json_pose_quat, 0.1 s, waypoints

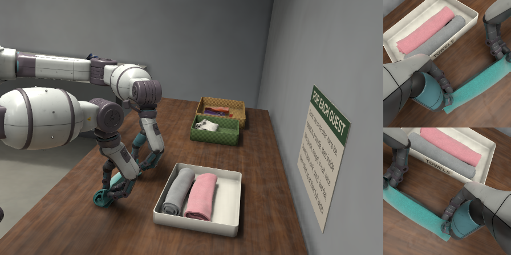R 769 -150 852, -45 14 -88, 89 -2 -46, 2, tips 22 46 153, 30 68 154, 6 69 154. L 797 31 854, -47 -1 -88, -85 26 45, 0, tips 22 -47 153, 30 -68 154, 6 -68 153. Base. Camera 1093 -1069 1402, -10 94 -33, 99 14 9
{"right": {"position": [0.769, -0.150, 0.852], "rotation": [0.213, -0.703, -0.669, 0.119], "gripper": 0.002, "thumb": [0.022, 0.046, 0.153], "index": [0.030, 0.068, 0.154], "middle": [0.006, 0.069, 0.154]}, "left": {"position": [0.797, 0.031, 0.854], "rotation": [0.197, 0.593, -0.767, -0.143], "gripper": 0.000, "thumb": [0.022, -0.047, 0.153], "index": [0.030, -0.068, 0.154], "middle": [0.006, -0.068, 0.153]}, "base": [0.000, 0.000, 0.000]}

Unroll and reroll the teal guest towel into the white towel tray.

{"right": {"position": [0.780, -0.152, 0.844], "rotation": [0.250, -0.692, -0.662, 0.141], "gripper": 0.000, "thumb": [0.022, 0.058, 0.149], "index": [0.030, 0.061, 0.151], "middle": [0.006, 0.067, 0.153]}, "left": {"position": [0.807, 0.030, 0.846], "rotation": [0.231, 0.583, -0.759, -0.173], "thumb": [0.022, -0.058, 0.149], "index": [0.030, -0.060, 0.151], "middle": [0.006, -0.066, 0.152]}}
